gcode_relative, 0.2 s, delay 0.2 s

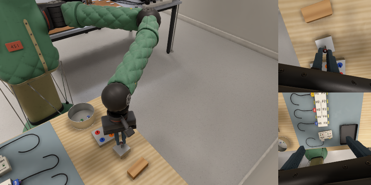R 684 -362 1106, 0 0 -100, 0 -100 0, 110. L 850 27 860, 8 -5 -100, -50 -87 0, 12. Camera 1161 -207 1461, -51 53 -68, 71 70 2

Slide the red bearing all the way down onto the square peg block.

T2 G91 G1 X0.9 Y-0.8 Z-3.3 A0.0 B0.0 C0.0 S0.0
